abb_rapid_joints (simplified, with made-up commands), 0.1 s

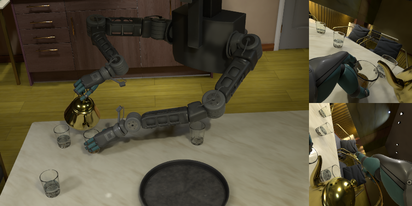R joints 101 58 -110 123 23 -94 68, 561 -331 224, 24 -61 -76, 92 -9 37, 0, tips 63 97 79, 23 58 82, 5 56 81, -12 47 79. L joints 60 1 -79 57 -133 23 -103, 636 -215 56, -5 -78 -63, -100 8 -1, 58, tips 15 -11 124, 21 -84 126, 4 -83 125, -12 -78 122. Torso joints 229. Camera 1611 869 1122, -68 -51 -52, -58 82 -4
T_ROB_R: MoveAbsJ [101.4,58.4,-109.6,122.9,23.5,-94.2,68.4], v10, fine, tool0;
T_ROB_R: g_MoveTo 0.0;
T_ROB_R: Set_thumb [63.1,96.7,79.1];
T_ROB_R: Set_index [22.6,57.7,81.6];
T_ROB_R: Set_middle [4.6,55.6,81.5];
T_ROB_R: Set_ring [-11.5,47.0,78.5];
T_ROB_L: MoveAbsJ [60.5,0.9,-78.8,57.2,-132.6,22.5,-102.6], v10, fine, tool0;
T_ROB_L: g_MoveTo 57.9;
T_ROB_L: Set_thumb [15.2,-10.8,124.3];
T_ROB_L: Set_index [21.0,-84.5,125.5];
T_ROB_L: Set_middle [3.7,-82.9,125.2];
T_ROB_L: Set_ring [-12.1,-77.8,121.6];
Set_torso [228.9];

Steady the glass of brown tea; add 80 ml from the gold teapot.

T_ROB_R: MoveAbsJ [101.9,56.3,-109.6,121.7,25.0,-96.1,65.3], v100, fine, tool0;
T_ROB_R: Set_thumb [64.4,95.5,80.0];
T_ROB_R: Set_index [22.6,58.2,81.8];
T_ROB_R: Set_middle [4.7,56.0,81.5];
T_ROB_R: Set_ring [-11.7,48.8,76.6];
T_ROB_L: MoveAbsJ [60.6,0.7,-78.9,56.7,-132.1,22.3,-102.9], v20, fine, tool0;
T_ROB_L: g_MoveTo 42.7;
T_ROB_L: Set_thumb [16.2,-36.0,120.3];
T_ROB_L: Set_index [20.3,-69.5,124.4];
T_ROB_L: Set_middle [4.4,-73.1,123.4];
T_ROB_L: Set_ring [-12.6,-76.6,121.2];
